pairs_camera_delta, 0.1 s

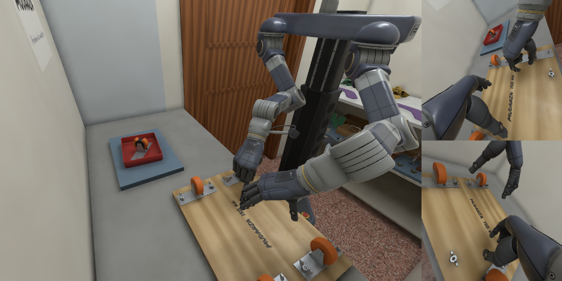R 126 135 654, -3 85 52, -50 44 -75, 18, tips 16 24 124, 15 71 125, 6 43 74, -10 40 66, -22 39 60. L 145 165 491, -3 84 53, 90 25 -35, 96, tips 15 12 123, 21 -106 124, 4 -107 125, -13 -107 122, -28 -104 102. Base. Camera 539, 3 -84 -54

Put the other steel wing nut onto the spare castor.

R: position x=+20 y=-2 z=+11 rotation rx=+0.1 ry=+8.1 rz=+5.0 grip=-1 thumb thumb_x=+0 thumb_y=+0 thumb_z=+0 index index_x=+0 index_y=+0 index_z=+0 middle middle_x=+0 middle_y=+0 middle_z=+0 ring ring_x=+0 ring_y=+0 ring_z=+0 little little_x=+0 little_y=+0 little_z=+0 | L: position x=+0 y=+0 z=+0 rotation rx=+0.0 ry=+0.0 rz=+0.0 thumb thumb_x=+0 thumb_y=-1 thumb_z=+0 middle middle_x=+0 middle_y=+0 middle_z=+0 | base forward=+0 left=+0 turn_left=+0.0
